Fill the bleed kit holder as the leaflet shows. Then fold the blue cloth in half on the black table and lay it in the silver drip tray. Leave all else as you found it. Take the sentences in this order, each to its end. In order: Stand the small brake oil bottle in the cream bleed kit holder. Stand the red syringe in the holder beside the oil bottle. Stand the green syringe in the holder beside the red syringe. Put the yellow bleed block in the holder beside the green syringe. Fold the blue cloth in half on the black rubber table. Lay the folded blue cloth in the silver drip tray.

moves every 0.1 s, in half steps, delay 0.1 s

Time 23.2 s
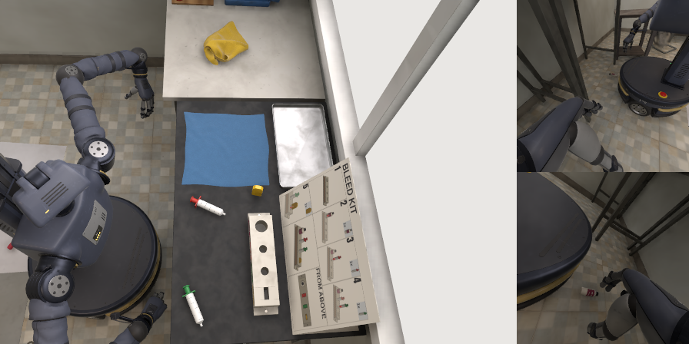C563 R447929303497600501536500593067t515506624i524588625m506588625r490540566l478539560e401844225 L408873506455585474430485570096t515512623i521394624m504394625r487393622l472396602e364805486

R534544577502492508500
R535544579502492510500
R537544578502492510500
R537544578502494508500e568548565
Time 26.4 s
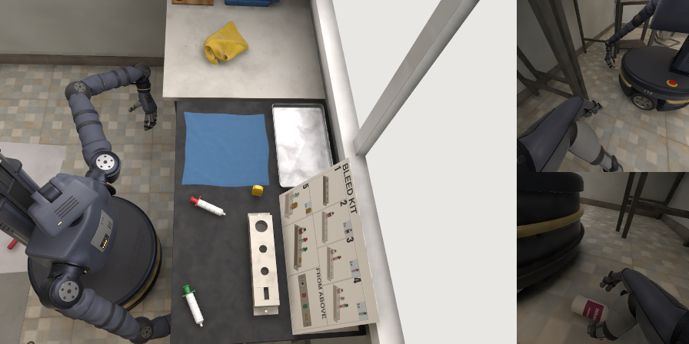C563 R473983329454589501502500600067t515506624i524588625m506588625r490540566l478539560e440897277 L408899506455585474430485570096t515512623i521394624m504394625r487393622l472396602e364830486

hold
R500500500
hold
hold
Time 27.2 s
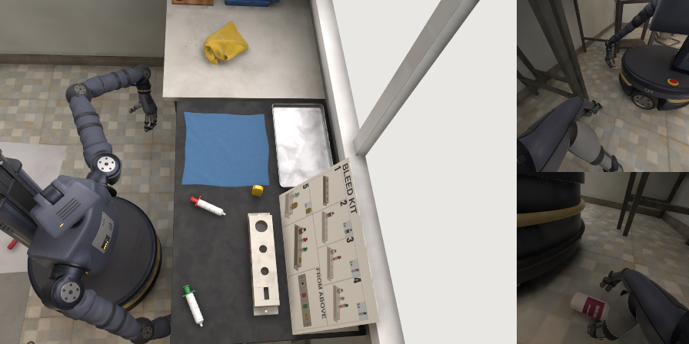C563 R473988329455589500501500600067t515506624i524588625m506588625r490540566l478539560e440900280 L408900506455585474430485570096t515512623i521394624m504394625r487393622l472396602e364832486

R500528500
R500520500
R503510501
hold
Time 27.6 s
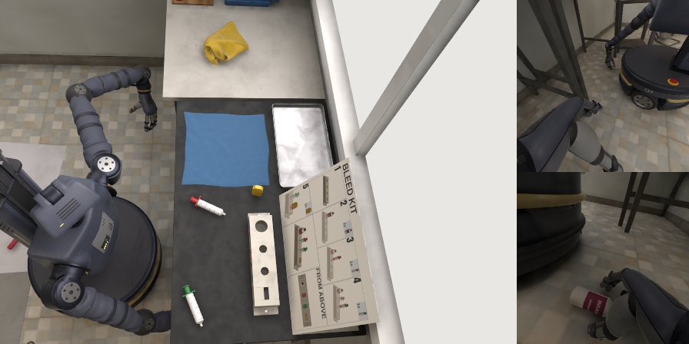C563 R473993329455589500500500600067t515506624i524588625m506588625r490540566l478539560e441902286 L408900506455585474430485570096t515512623i521394624m504394625r487393622l472396602e364832486

R500500500
hold
hold
Rt500504500i500496500m500496500
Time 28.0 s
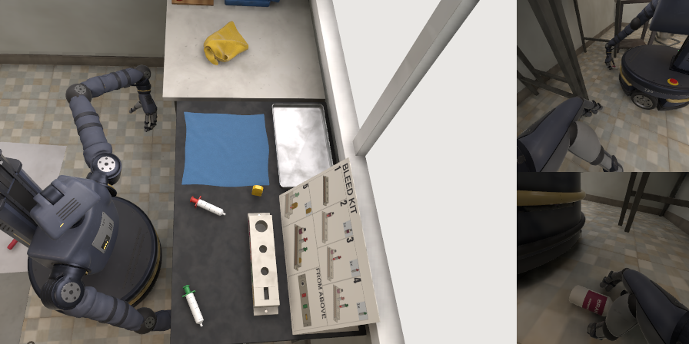C563 R473993329455589500500500600067t515506624i524588625m506588625r490540566l478539560e441902286 L408900506455585474430485570096t515512623i521394624m504394625r487393622l472396602e364832486

Rt500505500i500495500m500495500
Rt500505500i500495500m500495500
Rt500504500i500495500m500495500
Rt500504500i500495500m500495500
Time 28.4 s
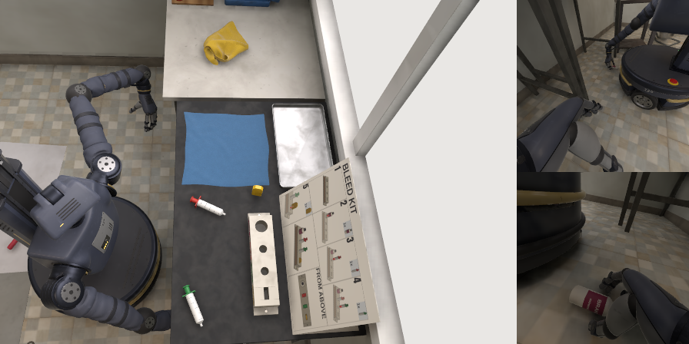C563 R473993329455589500500500600057t515511624i524582625m506583625r490540566l478539560e441902286 L408900506455585474430485570096t515512623i521394624m504394625r487393622l472396602e364832486

Rt500504500i500495500m500495500
Rt500504500i500495500m500495500
Rt500504500i500495500m500495500
Rt500504500i500495500m500495500
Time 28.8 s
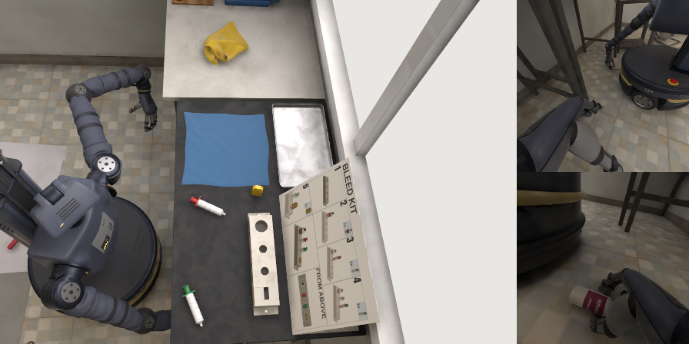C563 R473993329455589500500500600047t515515624i524577625m506577625r490540566l478539560e441902286 L408900506455585474430485570096t515512623i521394624m504394625r487393622l472396602e364832486

Rt500504500i500495500m500495500
Rt500504500i500495500m500495500
Rt500504500i500495500m500495500
Rt500504500i500495500m500495500
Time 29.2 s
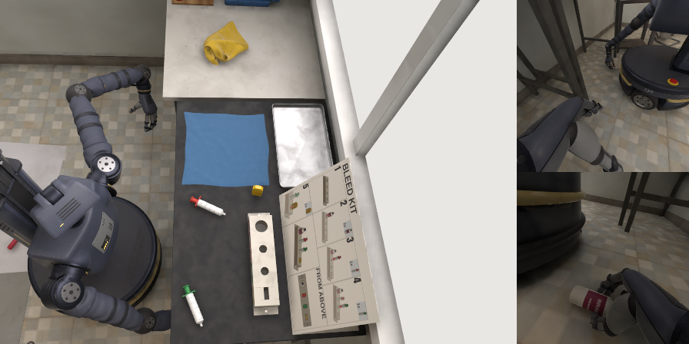C563 R473993329455589500500500600036t515519624i524571625m506571625r490540566l478539560e441902286 L408900506455585474430485570096t515512623i521394624m504394625r487393622l472396602e364832486

Rt500505500i500495500m500495500
Rt500501500i500499500m500499500
Rt500508499i499496499m500497499r500500499l500500499
Rt501516496i499493498m500494497r500500497l501500497
Rt502522494i499490497m500491496
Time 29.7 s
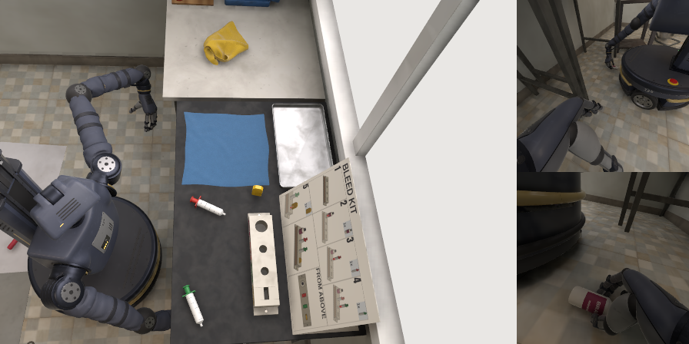C563 R473993329455589500500500600031t515522625i524568626m506568625r490540565l478539559e441902286 L408900506455585474430485570096t515512623i521394624m504394625r487393622l472396602e364832486

Rr500500497
Ri499488497m500489497r500500497l501500498
R500498500l501500498
R498484501i498488497r500500497l500500498
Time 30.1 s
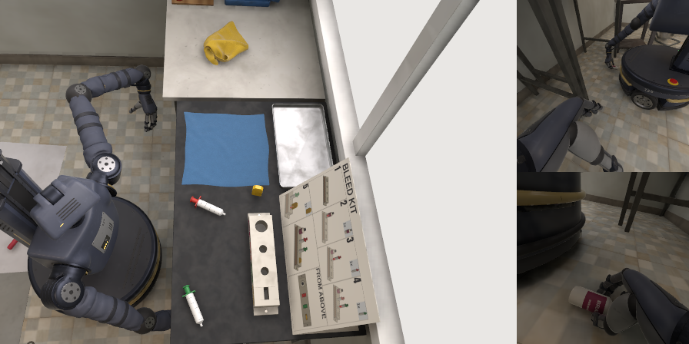C563 R473993329455589500500500600030t515523624i524568625m507568625r490540562l479539556e441902286 L408900506455585474430485570096t515512623i521394624m504394625r487393622l472396602e364832486

R498470501499500498500r500500497l500500498
R494464496500500491500
R488466493501500484500t502521495m499490496r500501497l500501498
R484476490500500480500
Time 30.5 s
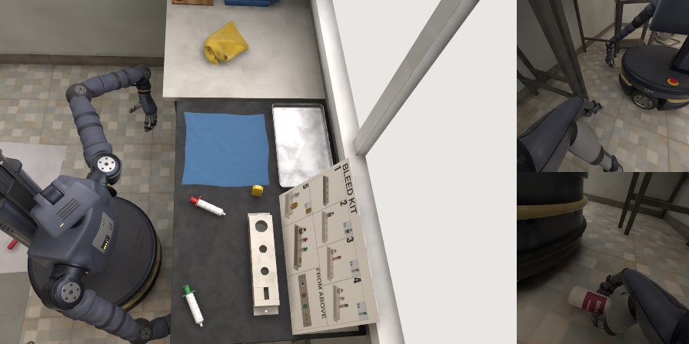C563 R472987329459591500500500600030t515522624i524567625m507567626r490540559l479539554e439900276 L408900506455585474430485570096t515512623i521394624m504394625r487393622l472396602e364832486

R483484488501500479500e475484434
R482488486502500477500i499489497r500501499l500501499
R483490484500500478500
R483490484500500478500
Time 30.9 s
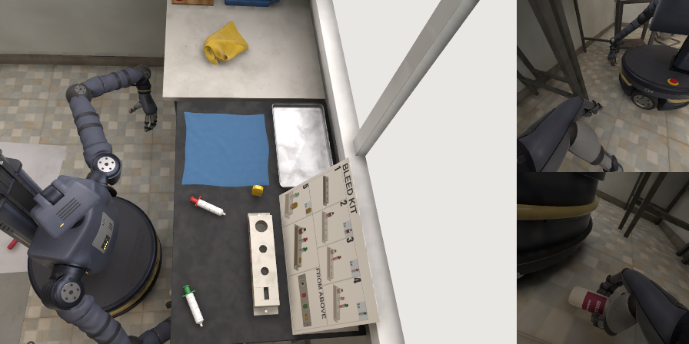C563 R469984326476597500500500600030t515522624i524567625m506567625r490541557l478541552e433897261 L408900506455585474430485570096t515512623i521394624m504394625r487393622l472396602e364832486

R484490485502500477500r499501499l500501499
R484490485502500477500
R484492485500500478500
R485492487499500479500r500502499
